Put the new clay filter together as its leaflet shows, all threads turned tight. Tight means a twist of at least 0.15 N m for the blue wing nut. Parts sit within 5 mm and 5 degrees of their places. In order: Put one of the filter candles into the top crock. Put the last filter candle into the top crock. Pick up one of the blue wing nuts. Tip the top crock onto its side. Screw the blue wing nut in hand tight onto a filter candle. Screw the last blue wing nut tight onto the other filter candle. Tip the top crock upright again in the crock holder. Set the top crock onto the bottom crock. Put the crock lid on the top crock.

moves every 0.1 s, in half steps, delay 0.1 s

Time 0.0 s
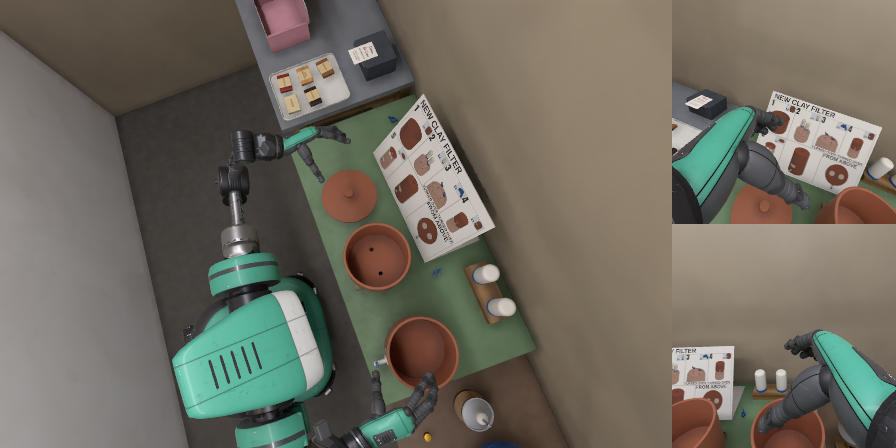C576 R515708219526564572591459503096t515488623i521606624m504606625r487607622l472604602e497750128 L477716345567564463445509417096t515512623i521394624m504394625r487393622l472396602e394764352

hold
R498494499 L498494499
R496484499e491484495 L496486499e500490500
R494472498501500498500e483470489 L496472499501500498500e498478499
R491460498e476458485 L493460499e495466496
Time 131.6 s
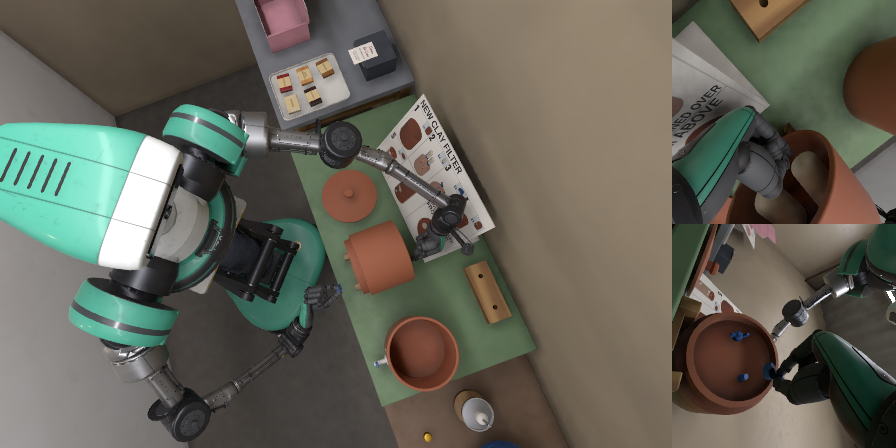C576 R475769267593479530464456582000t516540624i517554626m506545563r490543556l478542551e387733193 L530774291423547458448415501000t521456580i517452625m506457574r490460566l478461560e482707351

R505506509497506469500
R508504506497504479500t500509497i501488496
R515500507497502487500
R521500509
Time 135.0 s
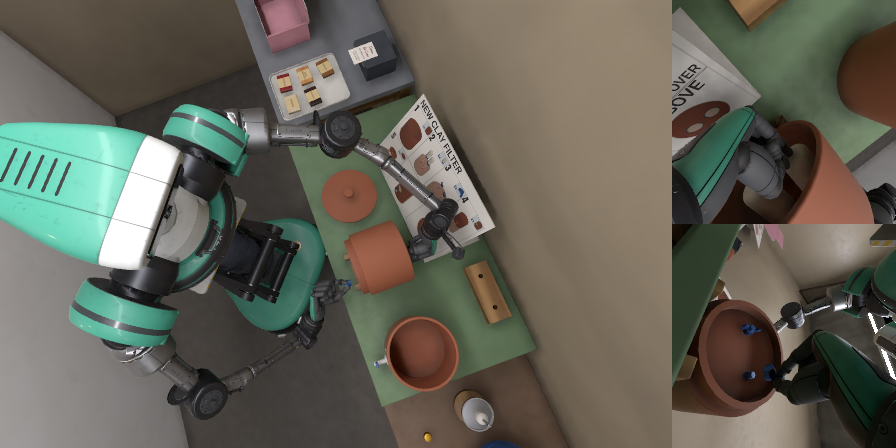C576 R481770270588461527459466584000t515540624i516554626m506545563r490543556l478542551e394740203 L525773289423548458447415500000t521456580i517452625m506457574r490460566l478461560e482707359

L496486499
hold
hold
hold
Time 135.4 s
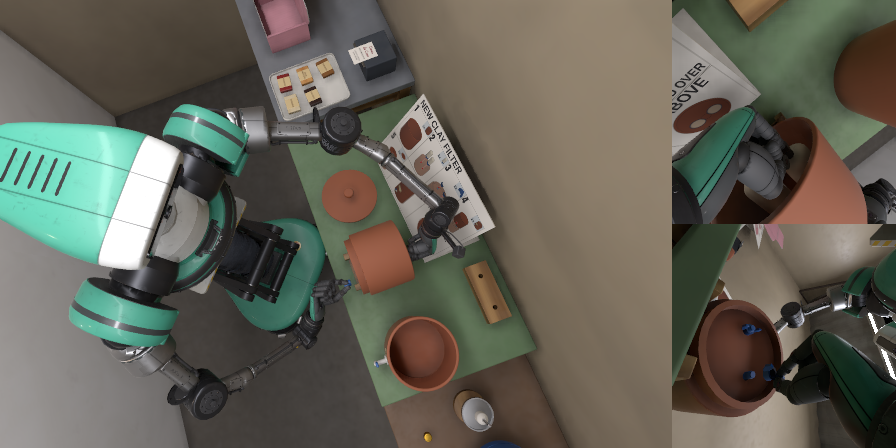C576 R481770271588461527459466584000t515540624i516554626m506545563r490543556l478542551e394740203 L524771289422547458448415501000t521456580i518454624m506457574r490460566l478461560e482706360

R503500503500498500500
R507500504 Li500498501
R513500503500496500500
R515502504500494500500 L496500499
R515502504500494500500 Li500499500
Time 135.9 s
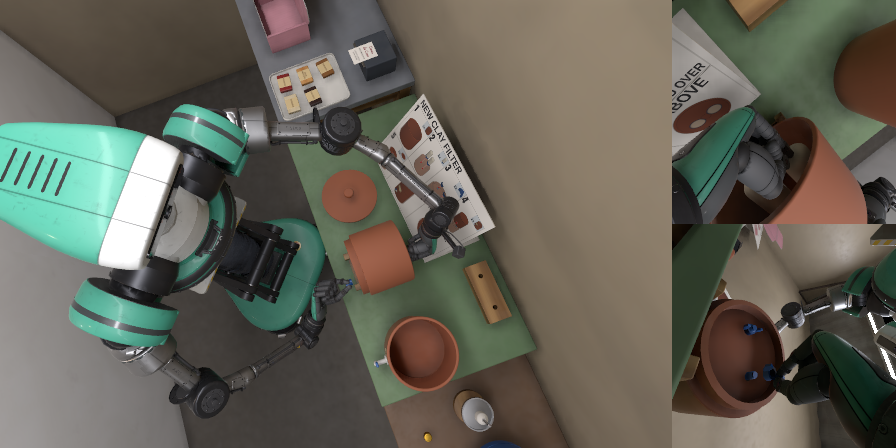C576 R482770271588461529458466584000t515540624i516554626m506545563r490543556l478542551e396740204 L524771289422547458448415501000t521456580i517452624m506457574r490460566l478461560e482706360

R515500504500496500500t502509497
R512498505
R509500502 Li499498501
R503500503
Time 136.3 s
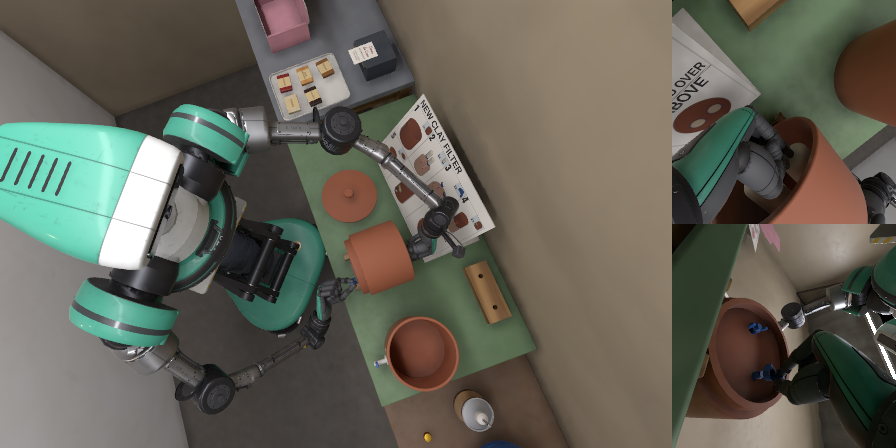C576 R486771272587461531455466582000t515539624i516553626m506545563r490543556l478542551e399741206 L524771289422547458448415501000t521456580i518453624m506457574r490460566l478461560e482706360

Li499497501
hold
hold
Li500501499
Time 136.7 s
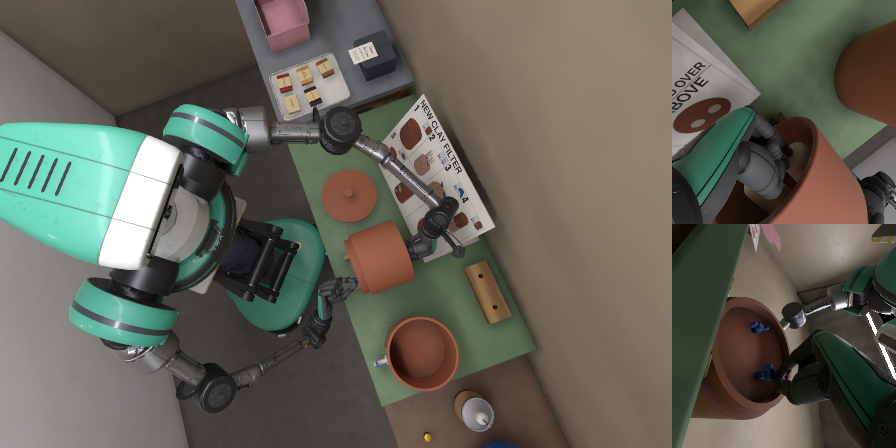C576 R486771272587461531455466582000t515539624i516553626m506545563r490543556l478542551e399741206 L524771289422547458448415501000t521456580i517450625m506457574r490460566l478461560e482706360

Li500502499
R500500500499500502500 Li500502499
R504500501
R504498501499502502500
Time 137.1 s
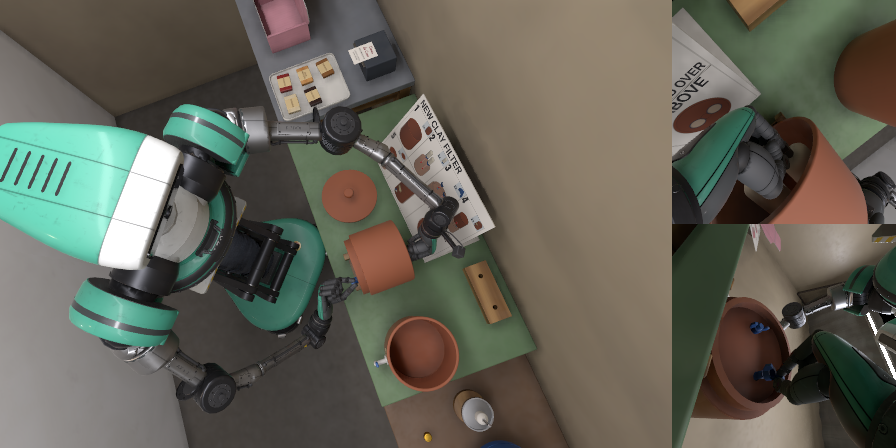C576 R486771272587462531455466583000t515539624i516553626m506545563r490543556l478542551e399741206 L524771289422547458448415501000t521456580i517453624m506457574r490460566l478461560e482706360

R506498502 Li499498501
hold
R504500501 Li499497501
R504500501
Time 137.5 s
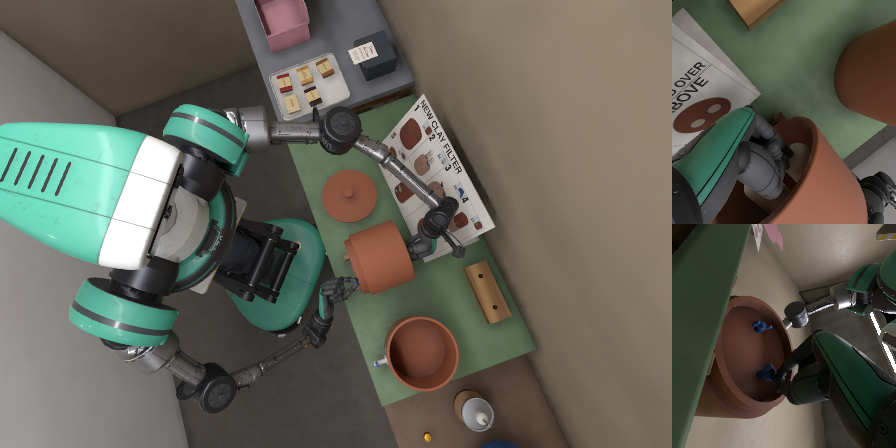C576 R487771273588463531456466583000t515539624i516553626m506545563r490543556l478542551e400741206 L524771289422547458448415501000t521456580i517452624m506457574r490460566l478461560e482706360

hold
R503498503 Li500501499
R506500502 Li500502499
R506500502 Li500503499
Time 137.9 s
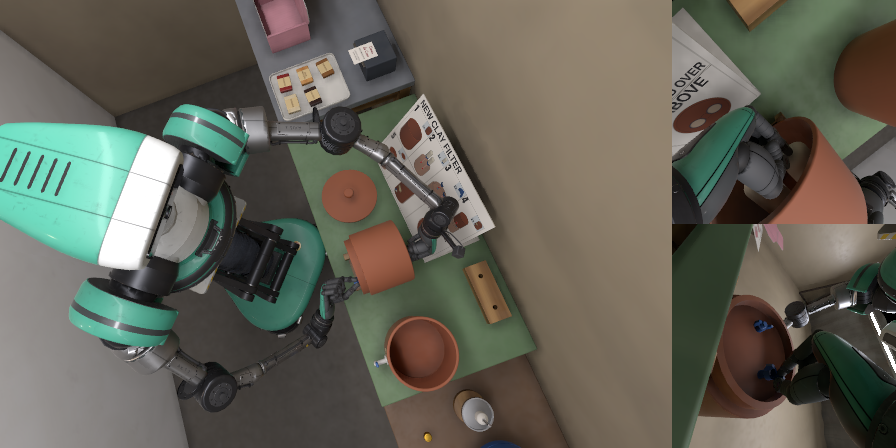C576 R488771273587463531456466583000t515539624i516553626m506545563r490543556l478542551e400741207 L524771289423547458448415501000t521456580i517451625m506457574r490460566l478461560e482706360

R500500500 Li500499500
L497500497
Li500499500
Li499498500
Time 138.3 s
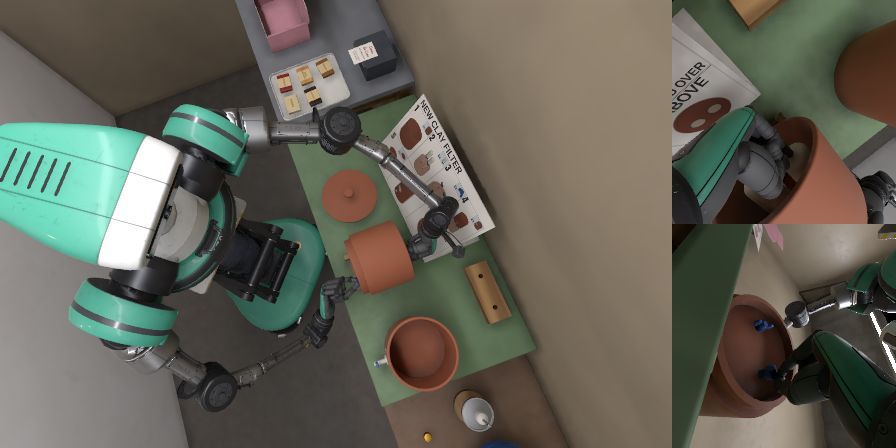C576 R488771273588463531456466583000t515539624i516553626m506545563r490543556l478542551e400741207 L524771289423547458448415501000t521456580i517452624m506457574r490460566l478461560e482706360

hold
hold
hold
R499498502 Li499497500
R497498500 Li499496501
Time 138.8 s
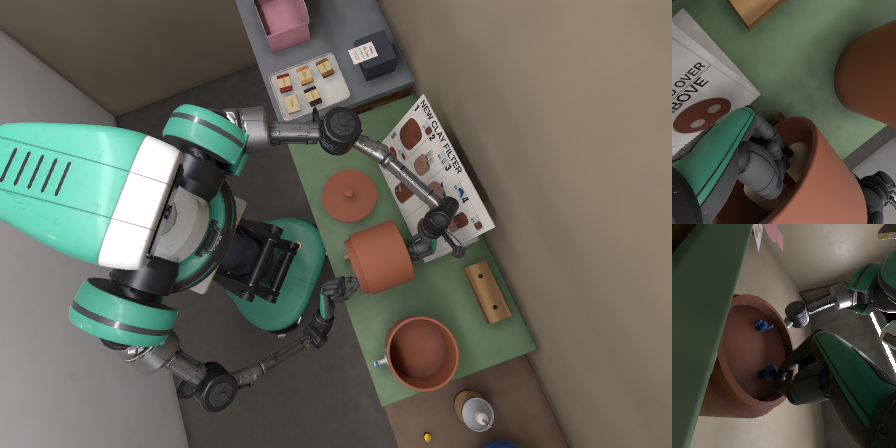C576 R488771273588463531456466583000t515539624i516553626m506545563r490543556l478542551e400741207 L524771289423547458448415501000t521456580i517453624m506457574r490460566l478461560e482706360

R496496499
R497496497 Li499495501
R500496497
R501496498 Li499495501
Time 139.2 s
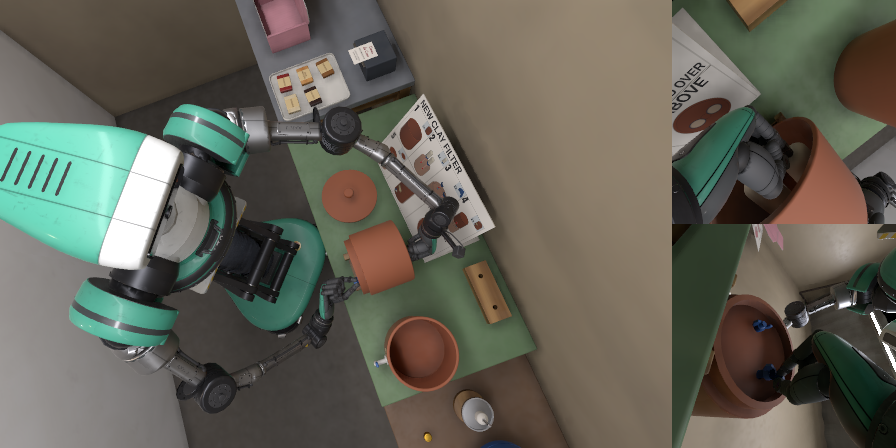C576 R488770272588463531456466583000t515539624i516553626m506545563r490543556l478542551e400741206 L524771289422547458448415501000t521456580i517451625m506457574r490460566l478461560e482706360

hold
hold
R500498500
hold
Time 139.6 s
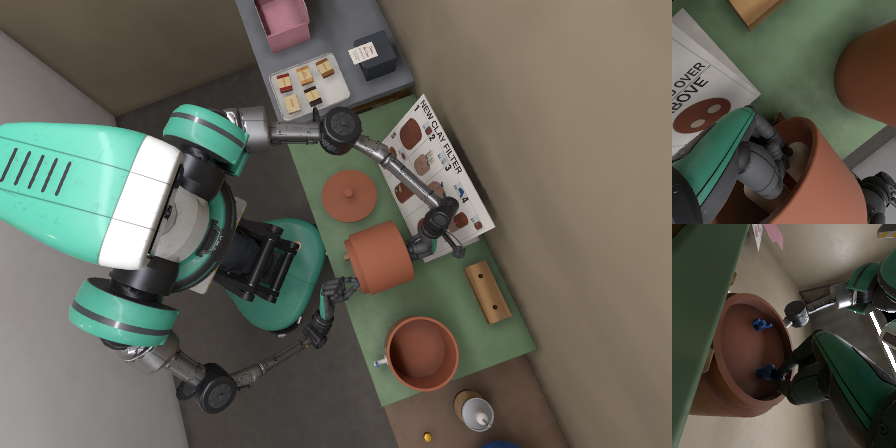C576 R488770272588463531456466583000t515539624i516553626m506545563r490543556l478542551e400740206 L524771289422547458448415501000t521456580i517450625m506457574r490460566l478461560e482706360

hold
Li499496501
hold
hold
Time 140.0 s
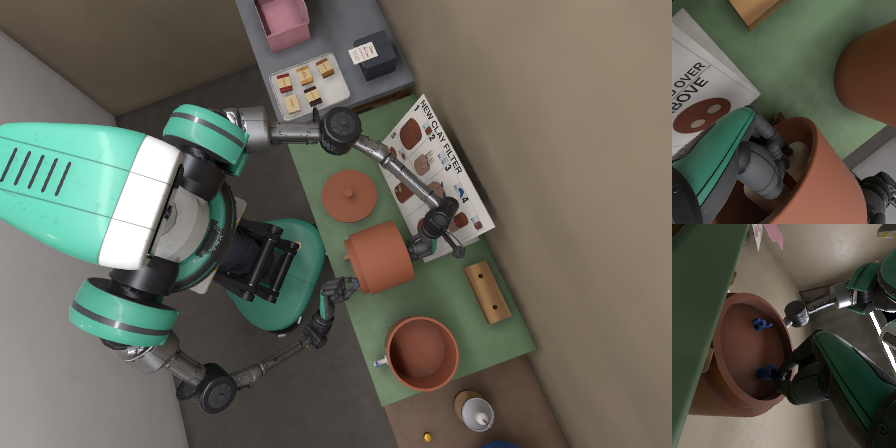C576 R488770272588463531456466583000t515539624i516553626m506545563r490543556l478542551e400740206 L524771289422547458448415501000t521456580i517448626m506457574r490460566l478461560e482706360

Li499498500
R500500500 Li500499500
R500500503
R500502503
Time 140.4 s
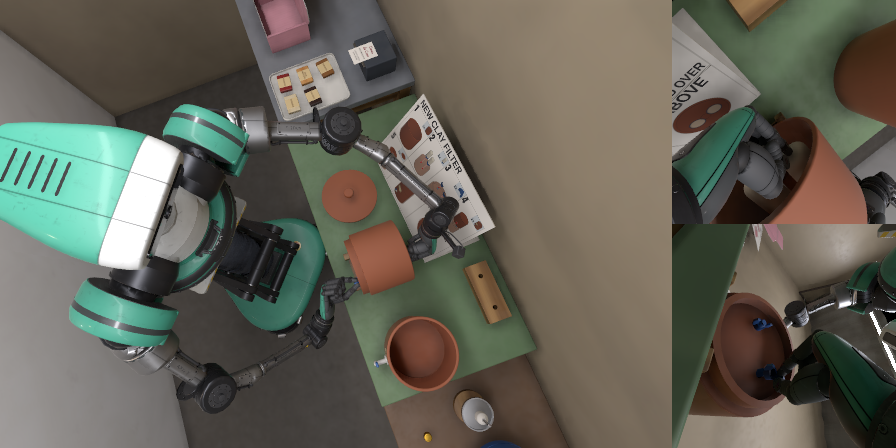C576 R488770272588463531456466583000t515539624i516553626m506545563r490543556l478542551e400740206 L524771289422547458448415501000t521456580i517449625m506457574r490460566l478461560e482706360

Li500499500
hold
R500500500
hold
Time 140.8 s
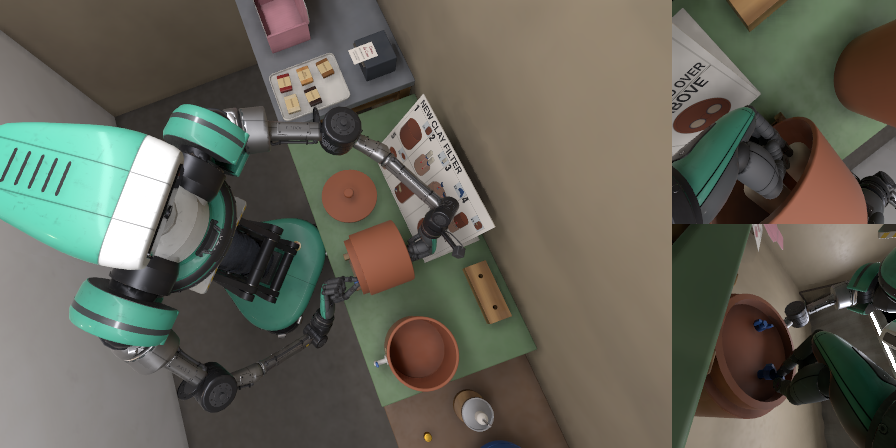C576 R488770273588463531456466583000t515539624i516553626m506545563r490543556l478542551e400741207 L524771289422547458448415501000t521456580i517451625m506457574r490460566l478461560e482706360

Li499497500
hold
Li499496500
hold
R500500500500502500500
R499500502500506500500 Li499496501
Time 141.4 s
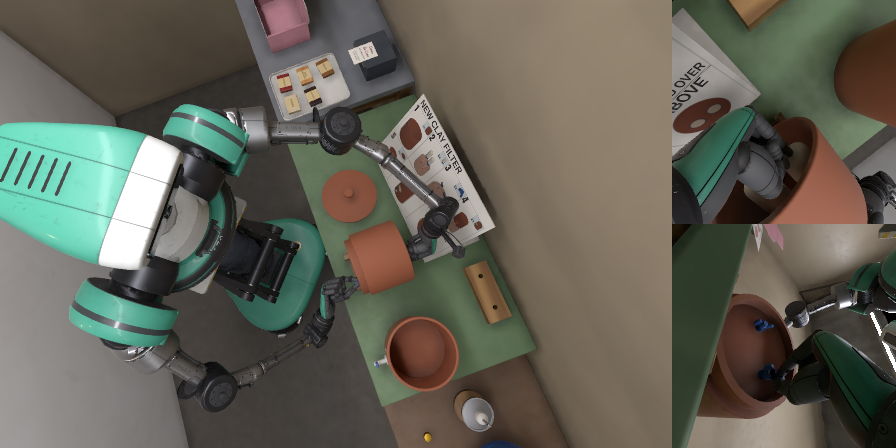C576 R488770273588463531456466583000t515539624i516553626m506545563r490543556l478542551e400741207 L524771289422547458448415501000t521456580i517451625m506457574r490460566l478461560e482706360

R500500503500508500500
R500500503500510500500 Li499495501
R503498503500508500500
R505500504
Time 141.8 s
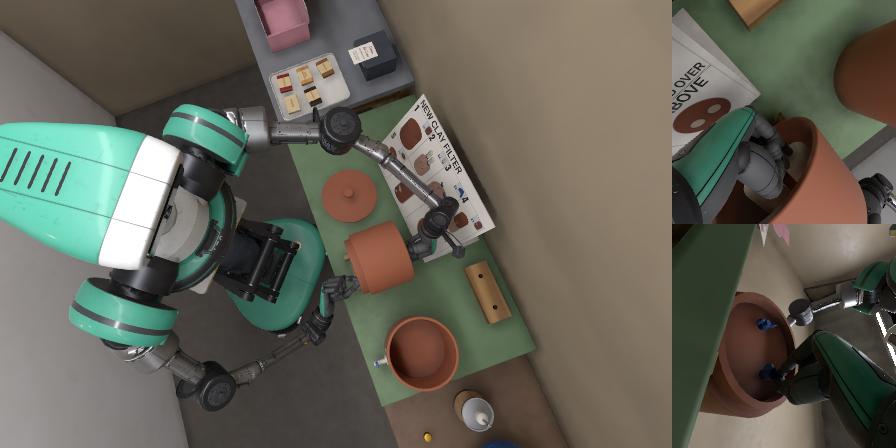C576 R489771273589463526461466586000t515539624i516553626m506545563r490543556l478542551e399742207 L524771289422547458448415501000t521456580i517449625m506457574r490460566l478461560e482706360

R506500502
R506500502
R504498501
R506498502
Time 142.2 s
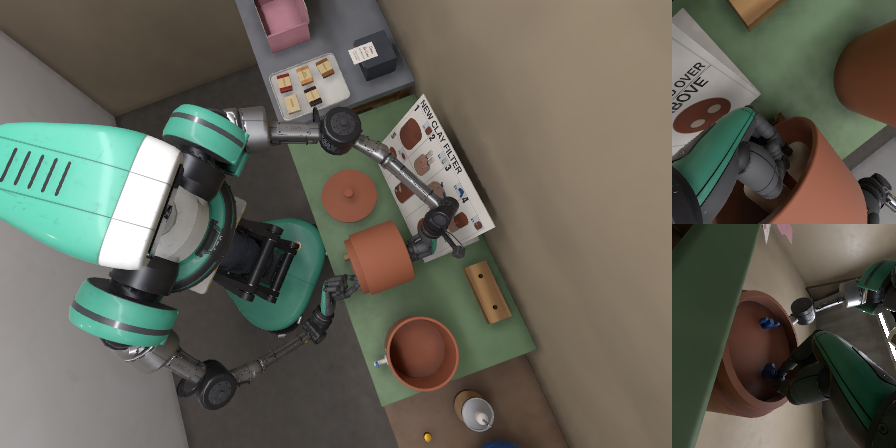C576 R490771274589463525462466586000t515539624i516553626m506545563r490543556l478542551e399742208 L524771289423547458448415501000t521456580i517449625m506457574r490460566l478461560e482706360

R506500502 Li499497500
R505500504
R504500501 Li499499500
hold
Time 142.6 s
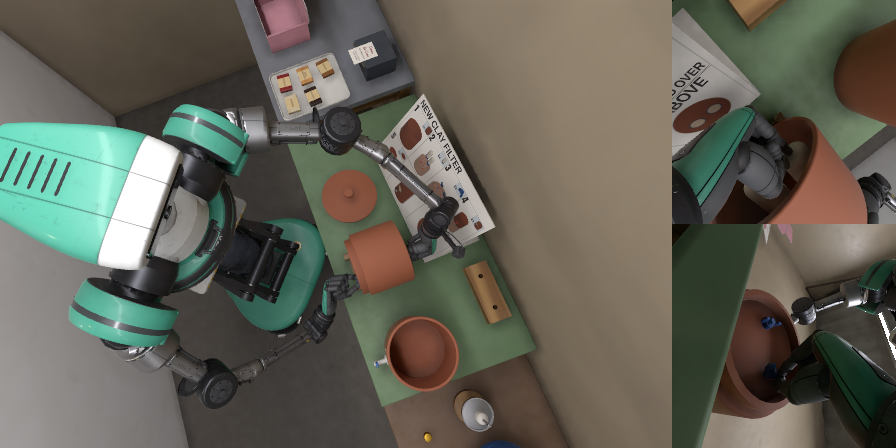C576 R491771274589463525462466586000t515539624i516553626m506545563r490543556l478542551e400742208 L524771289423547458448415501000t521456580i517448626m506457574r490460566l478461560e482706360

L498500499
hold
Li500499500
Rt502507498i502491497
Rt501502499i501497499
Rt500499500i500501500 Li500499500
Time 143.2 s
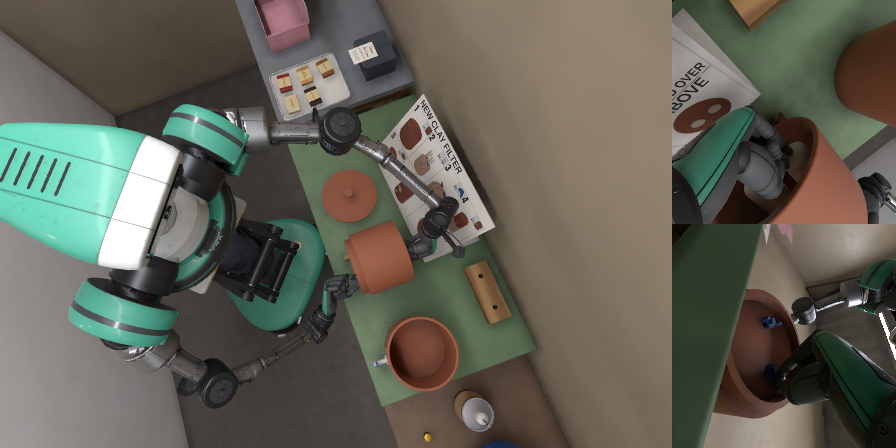C576 R491771274589463525462466586000t515539624i516554626m506545563r490543556l478542551e400742209 L524771289423547458448415501000t521456580i517449625m506457574r490460566l478461560e482706360

Rt500499500
Rt500498500i499502500
R502498501t500497500 Li499498500
Rt500494500i499507499m500500502r500499501l500499501
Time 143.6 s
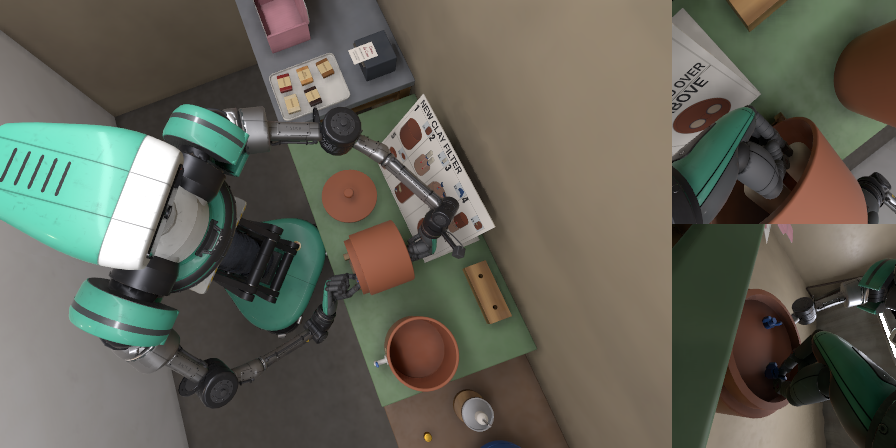C576 R491771274589463525462466586000t515538624i516556626m506545563r490543556l478542551e400742209 L524771289422547458448415501000t521456580i517451625m506457574r490460566l478461560e482706360

Rt500489500i499513499m500499505r500500503l500500503 Li499497500
Rt500485500i499516499m500499504r500499504l500499504 L496498499
Rt500482500i499517500m500498505r500498507l501498506 Li499496500
Rt501482500i500516500m500498504l501498503
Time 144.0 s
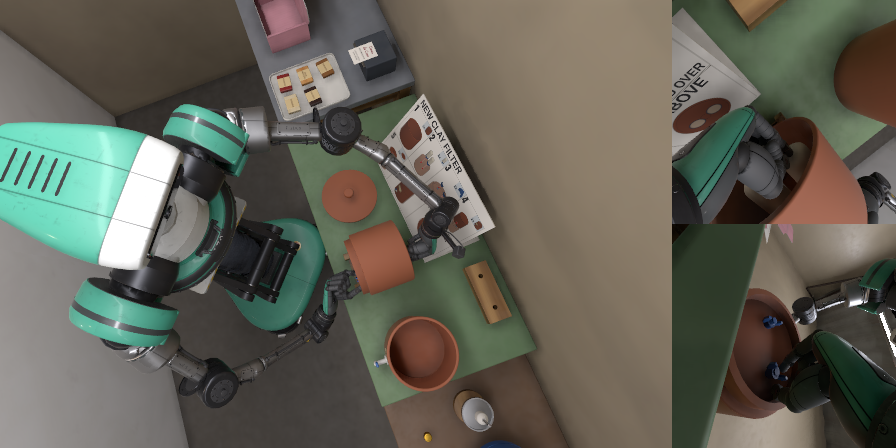C576 R491771274589463525462466586017t515525624i515570625m506544568r490542560l478541554e400742209 L524771289422547458448415501000t521456580i517451625m506457574r490460566l478461560e482706360

Rm500500506r500499504l501500502
Rt500485500r500500502l500500502 Li499496500
Rt500485500r500500502
Rt500484500
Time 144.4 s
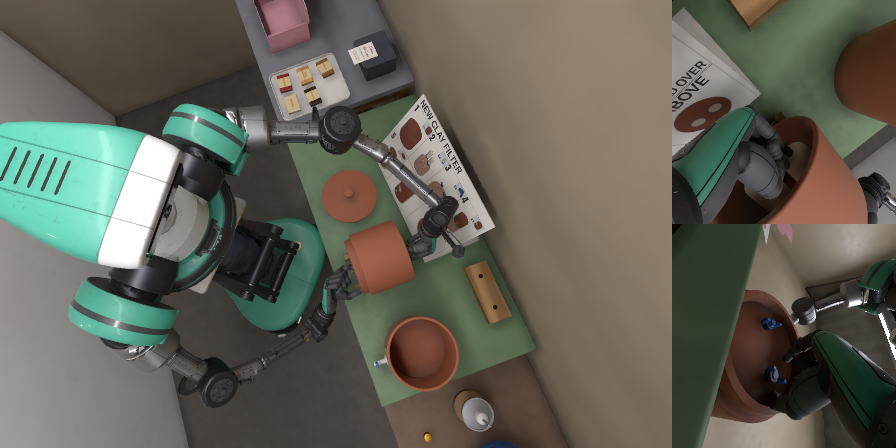C576 R491770275589463525462466586029t515519624i515583625m506543573r490540564l478540557e400742209 L524771289423547457448415501000t521456580i517450625m506457574r490460566l478461560e482706360

Rt500483500 Li499496500
Rt500484500l501499501
Rt499484499
Li499496500
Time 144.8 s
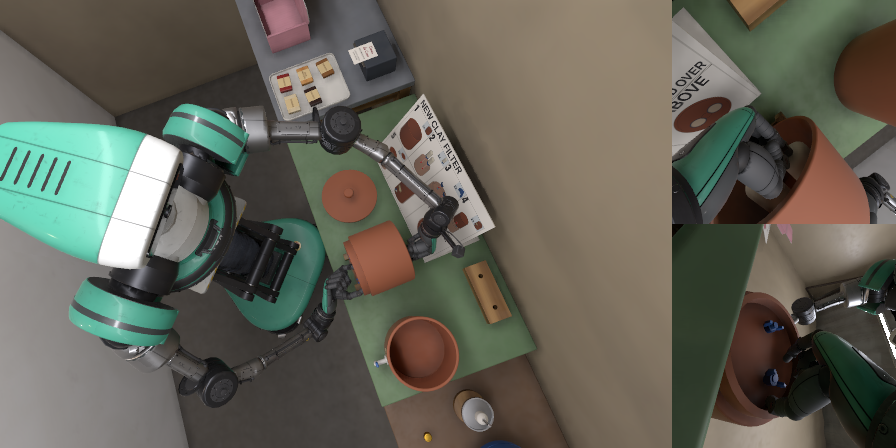C576 R491770275589463525462466586037t516512625i515583625m506543574r490540566l478539559e400742209 L524771289423547458448415501000t521456580i517450625m506457574r490460566l478461560e482706360

Rt498487499
R502502491t498488499
R496502489
R489502488
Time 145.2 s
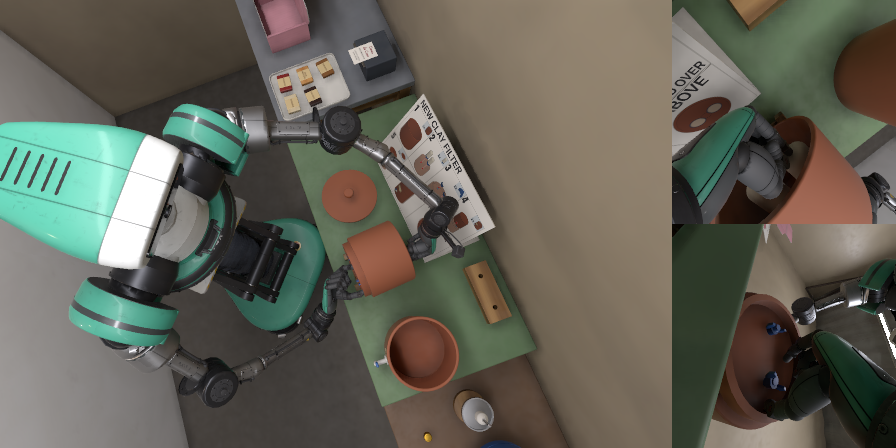C576 R491770275589463525462466586040t516508625i515583625m506543574r490540566l479539560e400742209 L524771289422547458448415501000t521456580i517449625m506457574r490460566l478461560e482706360

R483500486
R482500485t497491499
R487500484499502504500t497492499 L497500497
R493500486498504509500t497494499
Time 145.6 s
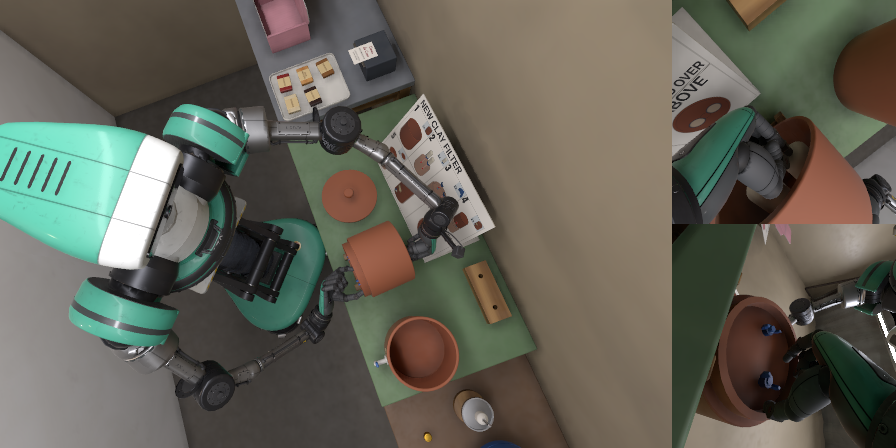C576 R488770274589463525462466586042t516506624i515583625m506543574r490540566l479539560e398742207 L524771289422547458448415501000t521456580i517449625m506457574r490460566l478461560e482706360

R499500486496504515500
R498500483494506516500t497494499
R496498486493506518500t501505500
R495498488495506519500t502508501 L497498500i500501500
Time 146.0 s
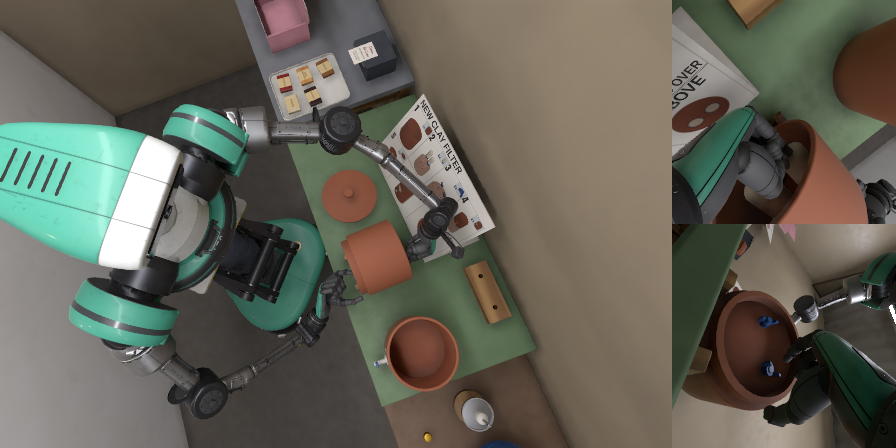C576 R487771270593473523468465588047t513501623i515583625m506543574r490540566l479539560e393740201 L523771288422547458448415501000t521456580i517450625m506457574r490460566l478461560e482706360

R496498489495504519500t502508501 Li500501500
R496498489495504519500 Li500501500
R496498486493504518500 L498500499i500501500
R496500486493506518500
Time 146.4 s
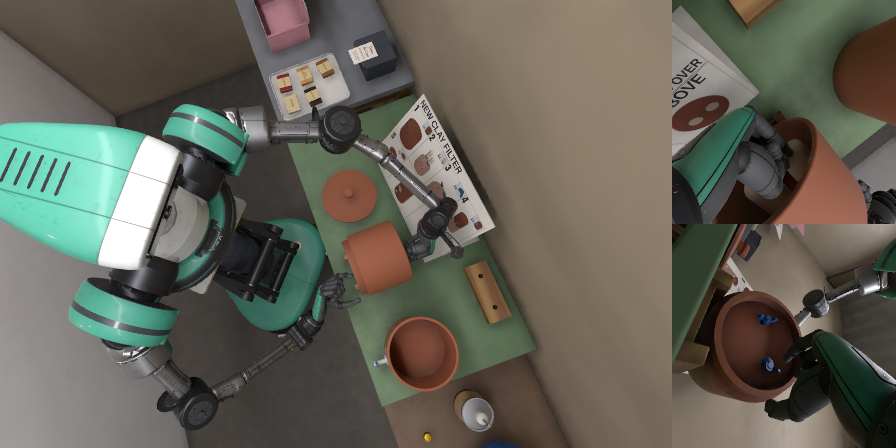C576 R487771269597485521475464590039t515509624i515583625m506543574r490540566l479539560e389737197 L523771288422547458448415501000t521456580i517451625m506457574r490460566l478461560e482706360

R496500486496506517500
R496498489496504517500 L497500500
R497498487495504519500e489478478 L496500499
R497498487493504518500
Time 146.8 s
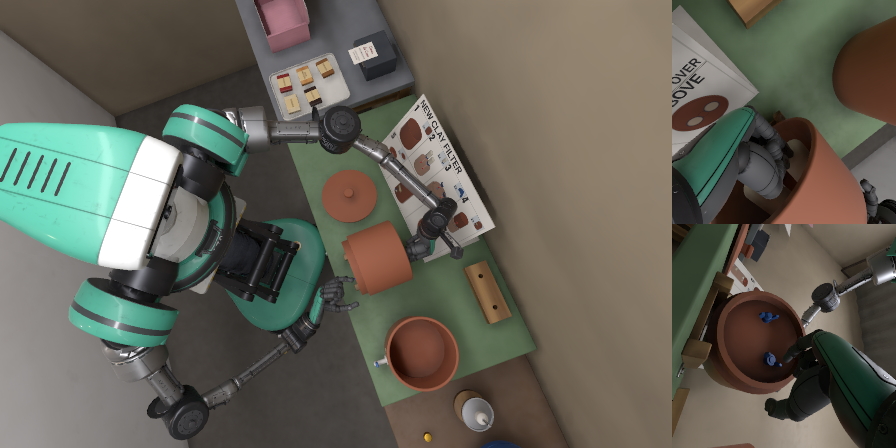C576 R486772266598497517483465592038t515510624i515583625m506543574r490540566l479539560e386734193 L523771288422547458448415501000t521456580i517453624m506457574r490460566l478461560e482706361

R496498489496504515500
R496500492497504510500
R498500496498502506500 L497498500
L496498499
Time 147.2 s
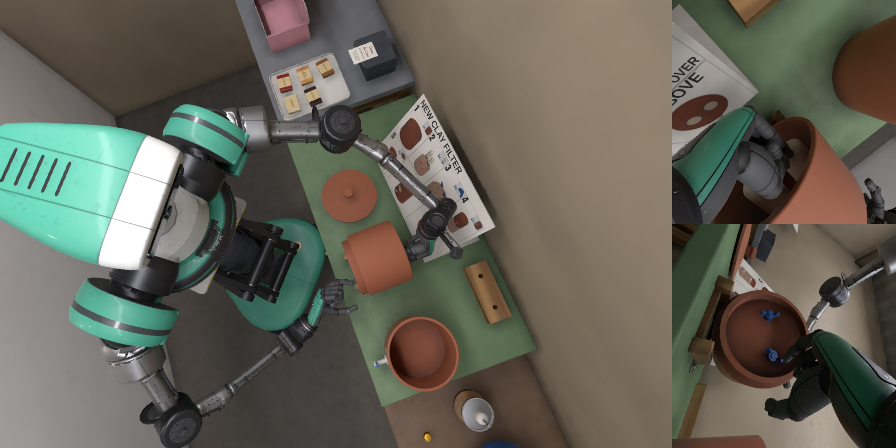C576 R485772263599508514489467594038t515510624i515583625m506543574r490540566l479539560e383731190 L522771288422547458448415501000t521456580i517453624m506457574r490460566l478461560e482706361

Li500498501
hold
hold
hold
L509502502
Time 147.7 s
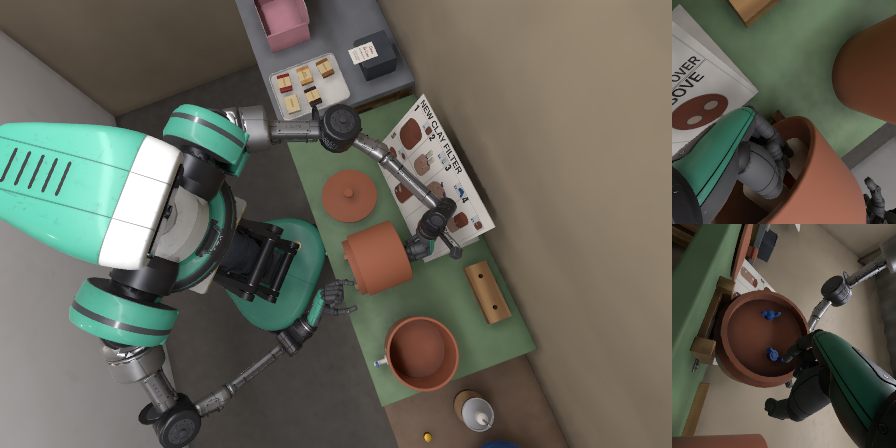C576 R485772263599509514490467594038t515510624i515583625m506543574r490540566l479539560e383730190 L522770288423547458448415501000t521456580i518453624m506457574r490460566l478461560e482706361

L515504504
L516510506
L512514505i500501500
L507520504
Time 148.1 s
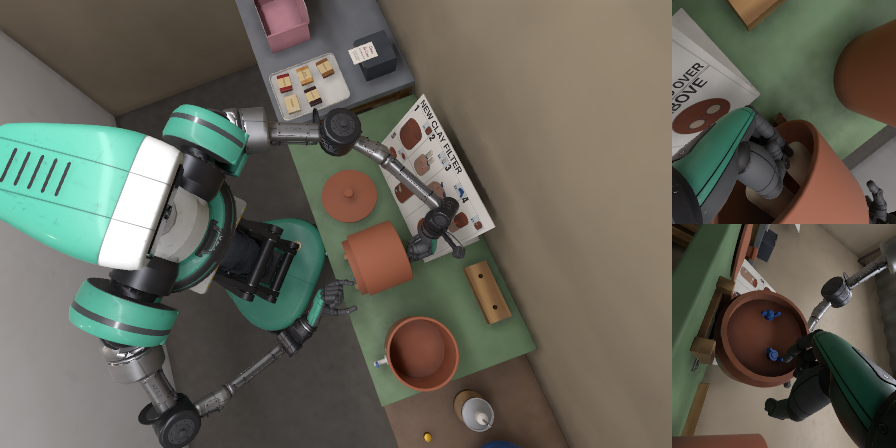C576 R485772263599509514490467594038t515510624i515583625m506543574r490540566l479539560e383731190 L524771289422547458448415501000t521456580i517451625m506457574r490460566l478461560e482707359

L503522503
L500526503
L499524502
L497516500
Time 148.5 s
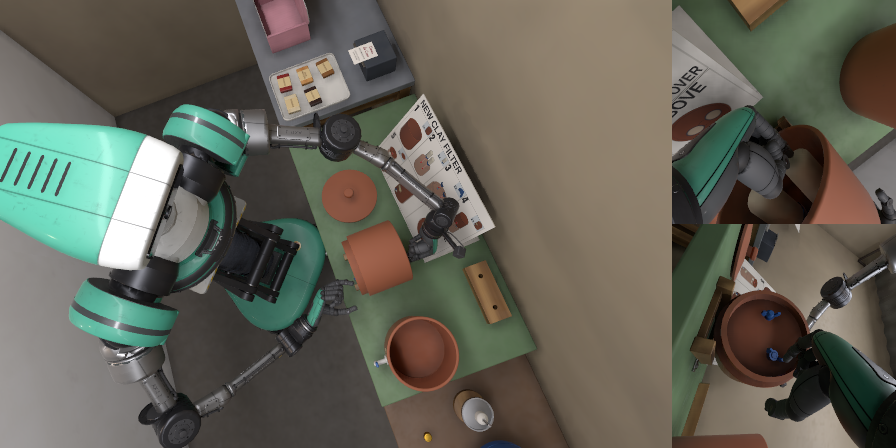C576 R485772263599509514490467594038t515510624i515583625m506543574r490540566l479539560e383731190 L525776289422547458448414501000t521456580i518453624m506457574r490460566l478461560e482709356

hold
L500500500
hold
hold
R500508497
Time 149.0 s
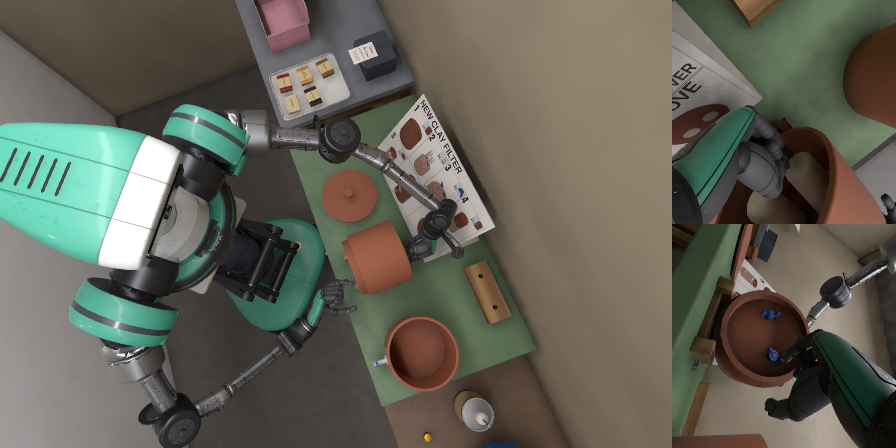C576 R485772263599509514490467594038t515510624i515583625m506543574r490540566l479539560e383730190 L525778289422547458448415501000t521456580i518453624m506457574r490460566l478461560e481710356

R499518494
R501524493
R501524493
R501524493
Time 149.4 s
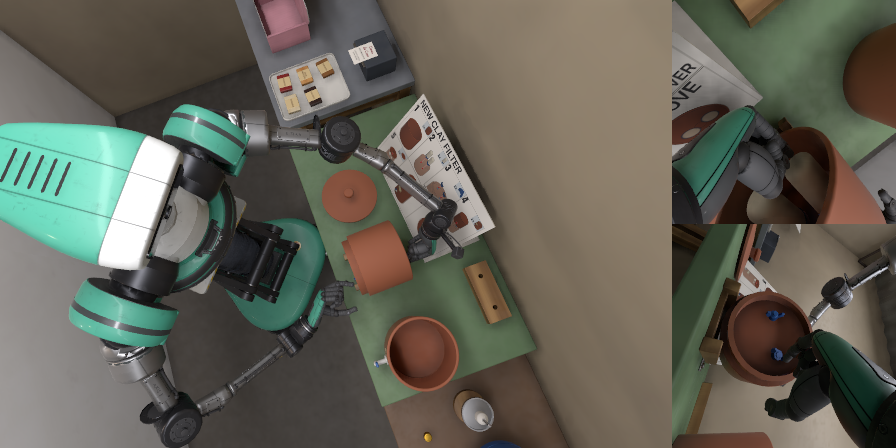C576 R485775262599509514490467594038t515510624i515583625m506543574r490540566l479539560e384731190 L525778289422547458448415501000t521456580i518453624m506457574r490460566l478461560e481710356

R499522494
R500514497
hold
hold
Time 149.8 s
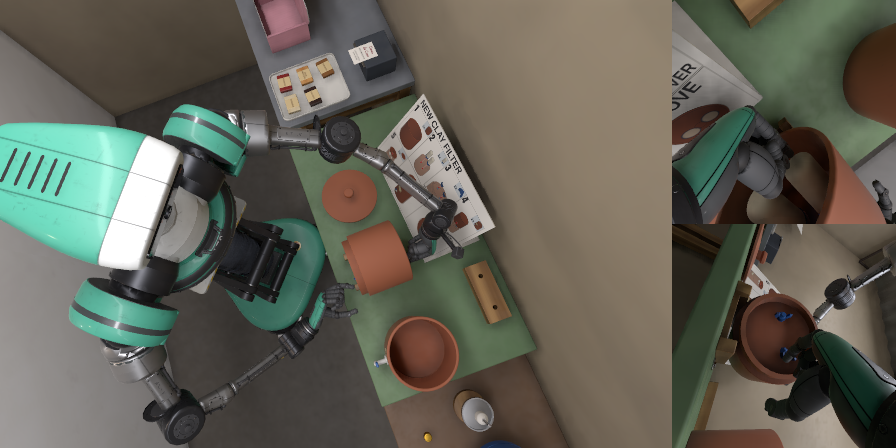C576 R486779261599509514489467594038t515510624i515583625m506543574r490540566l479539560e385733192 L525778289422547458448415501000t521456580i518453624m506457574r490460566l478461560e481710356

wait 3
L499498502
L496496502
L490496500
L484496494
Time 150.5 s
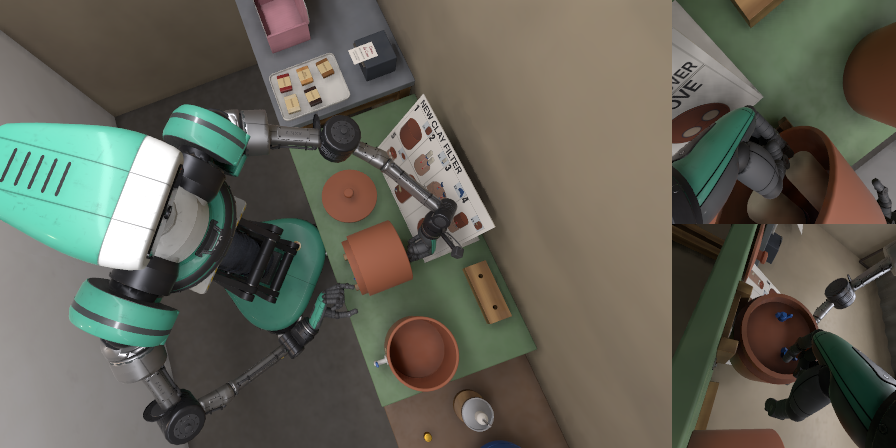C576 R486779261599509514490467594038t515510624i515583625m506543574r490540566l479539560e385733192 L524778289422547458448415501000t521456580i518453624m506457574r490460566l478461560e481710357

L485498496
hold
L498496499
L497490497
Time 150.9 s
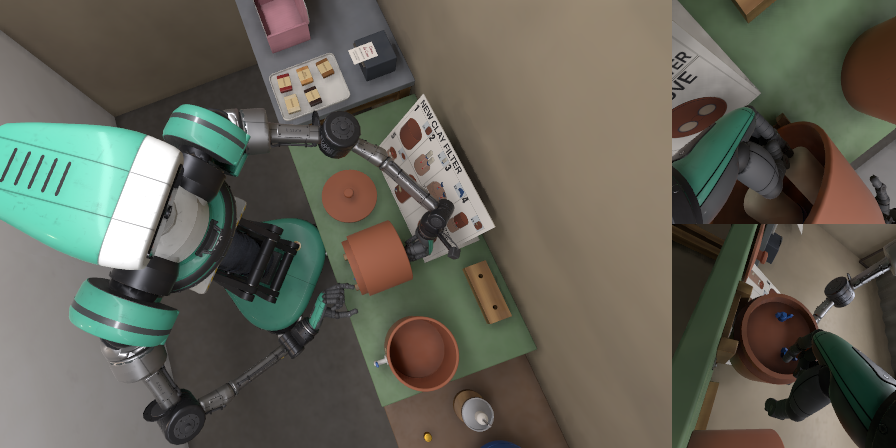C576 R486779261599509514490467594038t515510624i515583625m506543574r490540566l479539560e385733192 L523777289423547458448415501000t521456580i518453624m506457574r490460566l478461560e481710359

L497486497
L497484497
L497486497
L497486497
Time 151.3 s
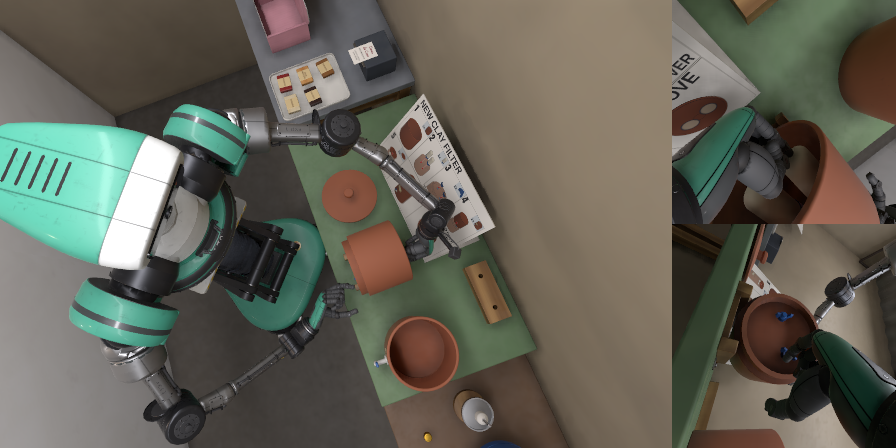C576 R486779261599509514490467594038t515510624i515583625m506543574r490540566l479539560e385733192 L523775289423547458448415501000t521456580i517452625m506457574r490460566l478461560e481709360

L496486499i499500500
L496484499
L496486499
L497486497
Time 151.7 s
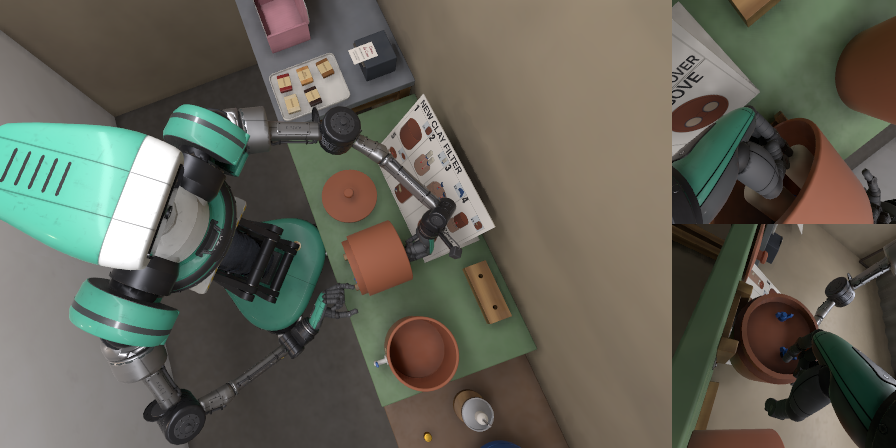C576 R486779261599509514490467594038t515510624i515583625m506543574r490540566l479539560e385733192 L523772289423547458448415501000t521456580i517450625m506457574r490460566l478461560e482708361

Li500502499
hold
Li500503499
Li499500500
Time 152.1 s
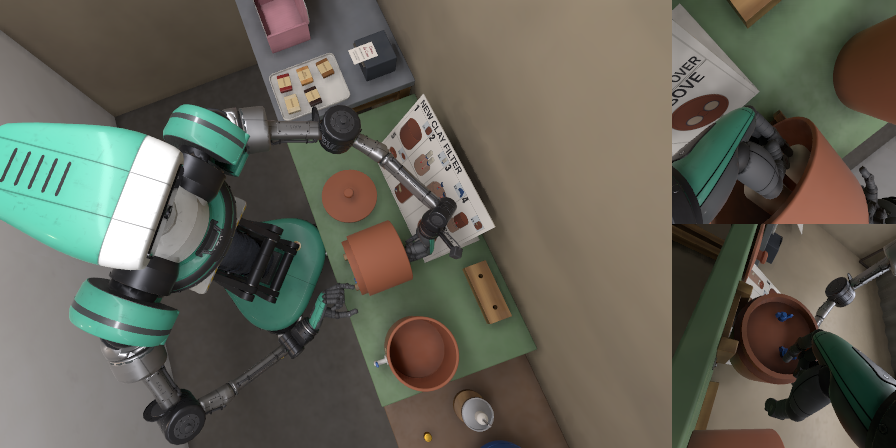C576 R486779261599509514490467594038t515510624i515583625m506543574r490540566l479539560e385733192 L523771288422547458448415501000t521456580i517451625m506457574r490460566l478461560e482707361

Li500501500
R500500500 Li500503499
R504500501
R512502505 L496498499
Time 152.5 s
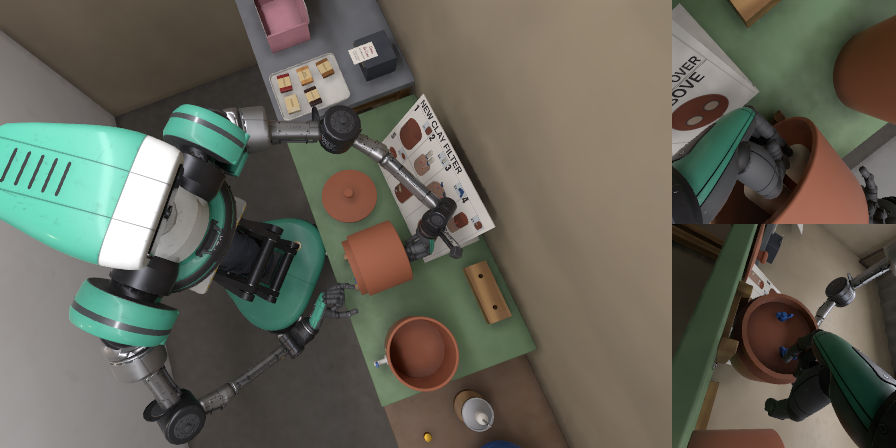C576 R486779261599509514490467594038t515510624i515583625m506543574r490540566l479539560e385733192 L523771288422547458448415501000t521456580i517452625m506457574r490460566l478461560e482707361

R518504510 Li500503499
R514506517
R504508524 L498500499
R493506528
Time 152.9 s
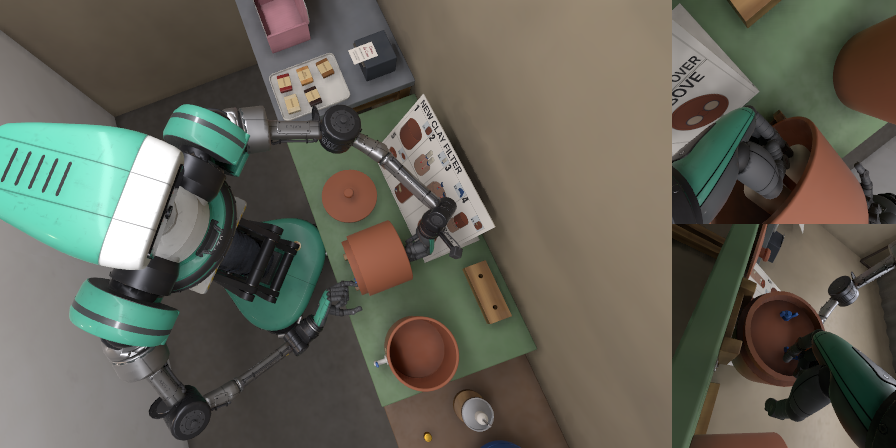C576 R489781264599509514490467594038t515510624i515583625m506543574r490540566l479539560e387735194 L523771288422547458448415501000t521456580i517453624m506457574r490460566l478461560e482707361

R486496530 L496500499
R488482527
R492472519
R498466506
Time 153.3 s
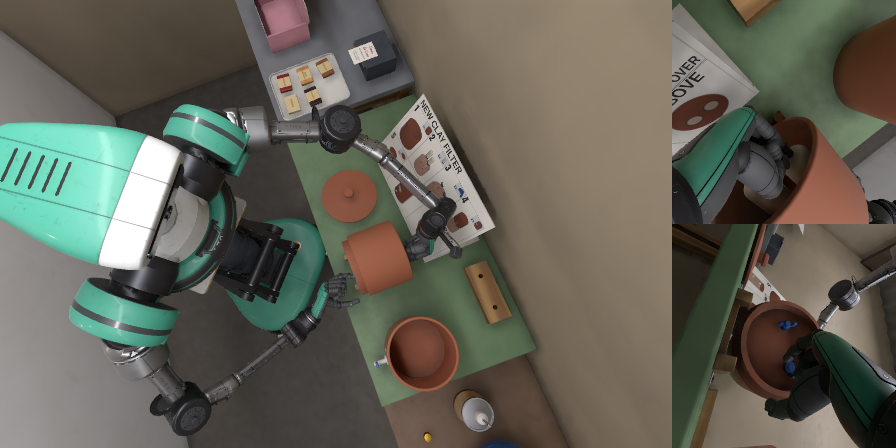C576 R487779269599509514490467594038t515510624i515583625m506543574r490540566l479539560e386736195 L522771288423547458448415501000t521456580i517453624m506457574r490460566l478461560e482707361

R502462494 Li500501499
R507466482 L496498499
R510476472i499502501
R511492468
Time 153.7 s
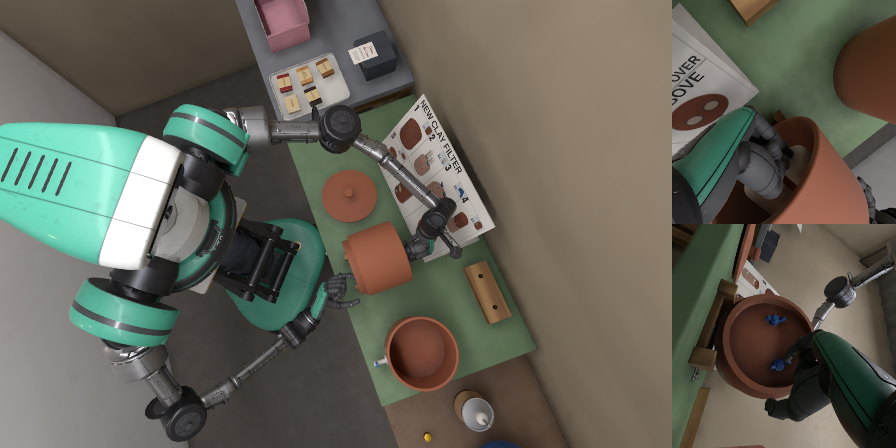C576 R488773267599509514490467594039t515510624i516585625m506543574r490540566l479539560e385733192 L522771288423547458448415501000t521456580i517454624m506457574r490460566l478461560e482707361

R512506466e512484492
R510520472
R508528478i500496500 Li500499500
R502536491
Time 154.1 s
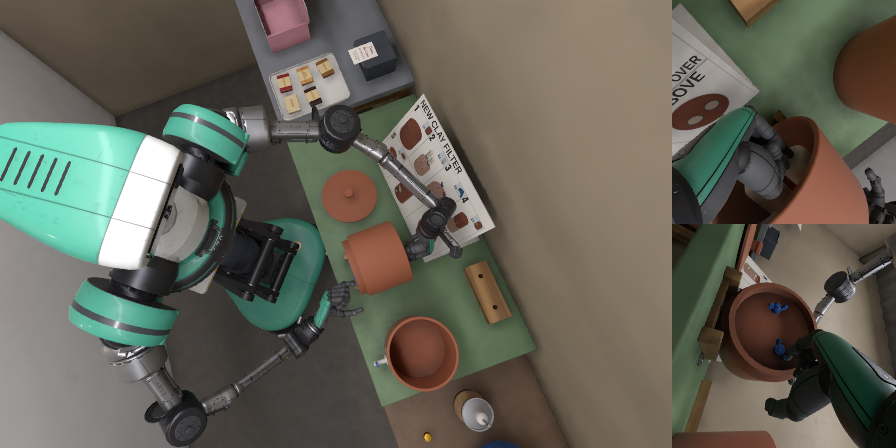C576 R490774262599509514489467594040t515510624i514587626m506543574r490540566l479539560e387731191 L522771288423547458448415501000t521456580i517454624m506457574r490460566l478461560e482707361

R496536505i500495500
R492530519i501496500
R490520528i501497499
R488506534i501499499
